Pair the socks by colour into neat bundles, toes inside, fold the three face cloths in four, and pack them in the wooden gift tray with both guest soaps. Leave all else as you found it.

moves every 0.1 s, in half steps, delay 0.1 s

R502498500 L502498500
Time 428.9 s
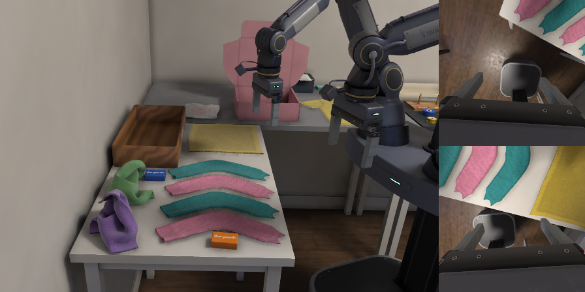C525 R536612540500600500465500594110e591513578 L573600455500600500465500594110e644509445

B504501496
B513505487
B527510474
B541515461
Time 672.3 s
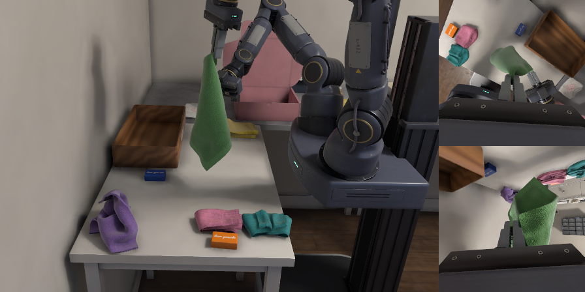C525 R491601534454540421587501450004e550544643 L498560512487599507457488590004e570506463

R516488520514486493500 L508508491496538501500
R516488520514486493500 L507506493496538501500
R514488519514488493500 L509508494496538501500
R514486519514488493500 L511508494496538501500
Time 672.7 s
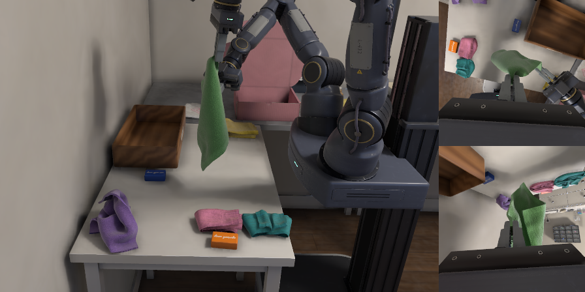C525 R494599538464550421591500458004e557537642 L499562510488599507483491598004e570506462

R514484519516488493500e525476489 L512510492496538501500
R516484520518488493500 L511510494496538501500
R516484522518488493500 L512512492496538499500
R516484522517490495500 L514512493498538500500
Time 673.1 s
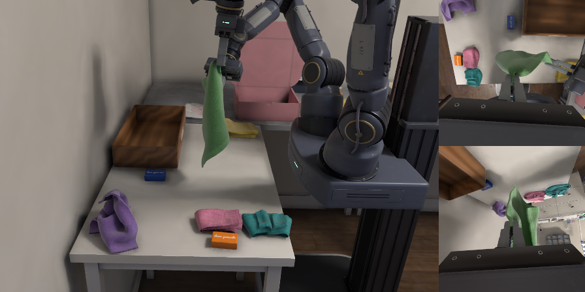C525 R497596542473560425594500466004e562531639 L501565509489599507510494599004e572507460

R516484520519490496500 L514512493498538500500
R517482518519490496500 L516512493496538499500
R517484518520490494500 L514512493496538499500
R517484518519490496500 L515514495496538497500
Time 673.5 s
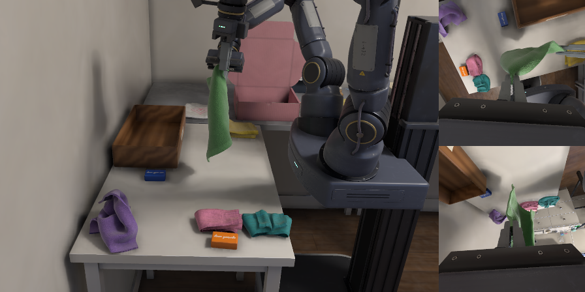C525 R500593547481571432596500473004e567525635 L503567508492599507536496593004e573507459

R518484514521490496500 L515514495496538497500
R518484512521490496500 L517514495496538499500
R521484508522490494500 L518516493496538499500
R523484507519490496500 L519516496496538499500
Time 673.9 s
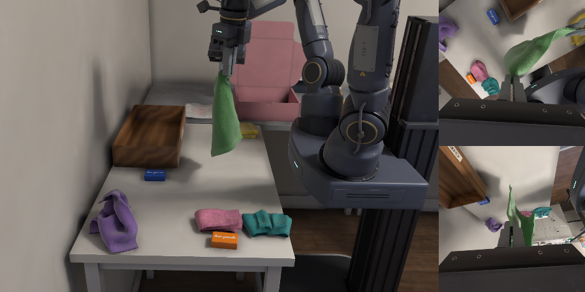C525 R503590550488581442598501480004e570519629 L506570507495600506560498580004e573507458

R524486505519492496500 L519516496496540499500
R524486505521492496500 L519514496498538500500
R524486505521490496500 L521514496498538500500
R526486503521490498500 L523516496496538499500
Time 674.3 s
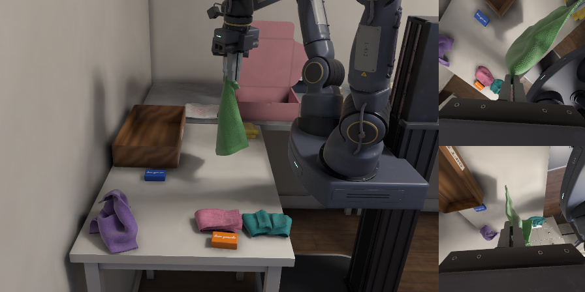C525 R508587552494589454599500486004e572516624 L510574506497600505580499560004e574507457

R528488504521492498500 L523516496496538499500
R528490504521492498500 L523514496496538499500
R527490506519492498500 L523516496498538500500
R528490504518492500500e499496494 L523516498498538502500
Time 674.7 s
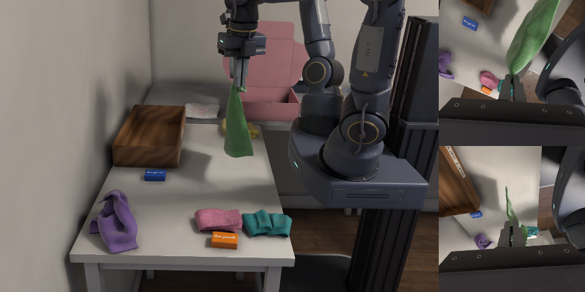C525 R513585552498595467600500492004e573514621 L514577505499600503593500537004e576507456

R528488504520492500500 L525514497496538501500
R526490503518492500500 L523514496496536499500
R522492502516494499500 L519512498498530500500
R516496501510496500500 L515508499498520500500
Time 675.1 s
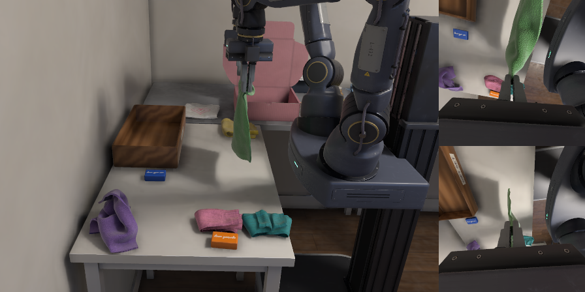C525 R518583553499598481600500498004e573512619 L519581505500600501599500511004e578507455

R512496500506496499500 L510504500498514500500
hold
hold
hold
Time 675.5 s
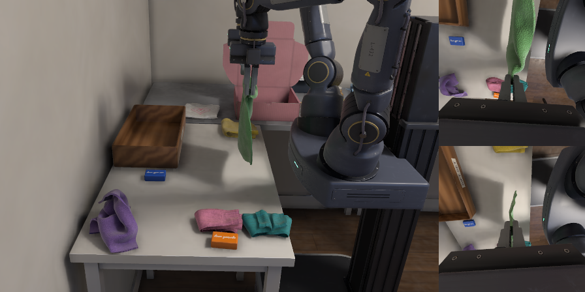C525 R520582554500599486600500501004e573512618 L520582505500600500600500500004e578507455

hold
hold
hold
hold
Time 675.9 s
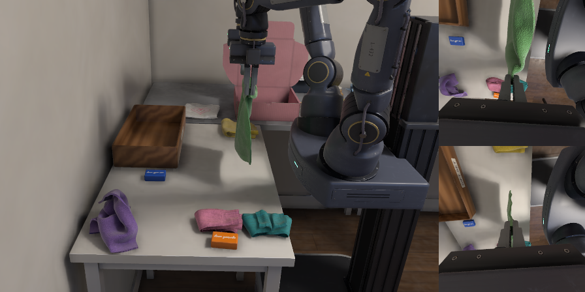C525 R520582554500599486600500501004e573512618 L520582505500600500600500500004e578507455

R504504501 L502502498
R504508501502500500500 L502506498
R502516502502500498500 L501512496
R499526504503500496500 L499518494500502498500
